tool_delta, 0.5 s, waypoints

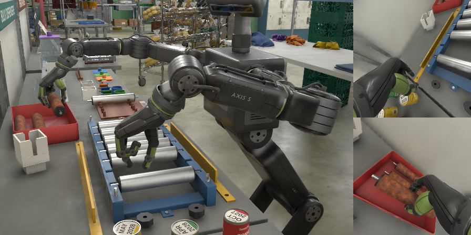R -469 409 1376, 8 100 3, -91 8 -41, 38, tips 15 17 124, 24 69 125, 6 70 125, -10 42 56, -22 42 51. L -82 343 714, 0 100 0, 98 0 -20, 10, tips 15 -29 124, 15 -64 125, 6 -44 74, -10 -41 66, -22 -39 60. Base. Camera 1457, 0 32 95, 100 0 0

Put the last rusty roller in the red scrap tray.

R500505512500499500486t502523495i499489497m500489496r500500500l500500500 L500501500499500500499t500500500i500500500m500500500r500500498l500500500 B500500500
